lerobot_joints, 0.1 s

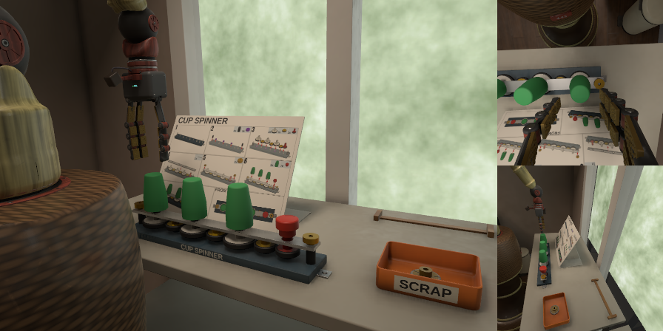R joints 0 -10 37 120 1 32 12, 395 1 203, 1 1 -100, 22 98 1, 68. Torso joints 253. Camera -302 -488 338, 92 33 -21, 33 -94 -4
{"j1.pos": 0.3, "j2.pos": -10.1, "j3.pos": 36.9, "j4.pos": 120.0, "j5.pos": 0.7, "j6.pos": 32.4, "j7.pos": 11.9, "grip.pos": 51, "t1.pos": 253.2}

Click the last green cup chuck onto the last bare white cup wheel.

{"j1.pos": 0.5, "j2.pos": -11.8, "j3.pos": 34.4, "j4.pos": 120.0, "j5.pos": 0.8, "j6.pos": 37.1, "j7.pos": 11.7, "grip.pos": 68, "t1.pos": 253.1}
